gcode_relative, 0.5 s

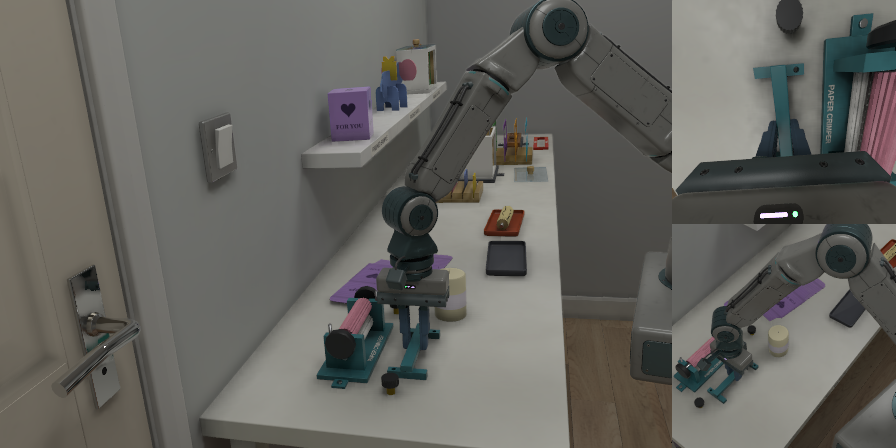R 493 277 23, 1 1 -100, 98 18 1, 18. Base. Camera 122 1201 543, 46 -84 -30, -89 -45 -8

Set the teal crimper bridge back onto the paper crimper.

G91 G1 X5.3 Y1.3 Z47.3 A0.0 B0.0 C0.0 S0.0
